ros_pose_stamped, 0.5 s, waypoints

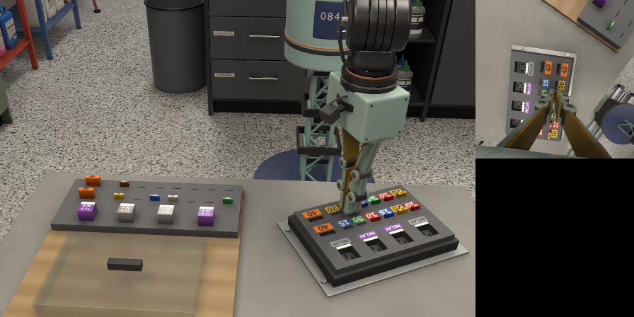R 947 -37 62, 0 0 -100, -91 -41 0, 4. Base. Camera 1729 -198 659, -84 -5 -55, -6 100 0
pose: {position: {x: 0.9471, y: -0.0371, z: 0.0619}, orientation: {x: 0.841, y: -0.541, z: -0.001, w: 0.001}}
gripper: {position: 0.0036}
base: {forward: 0.0000, left: 0.0000, turn_left: 0.000}

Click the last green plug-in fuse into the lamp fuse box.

pose: {position: {x: 0.9473, y: -0.0370, z: 0.0672}, orientation: {x: 0.841, y: -0.541, z: 0.000, w: 0.000}}
gripper: {position: 0.0160}
base: {forward: 0.0000, left: 0.0001, turn_left: 0.000}
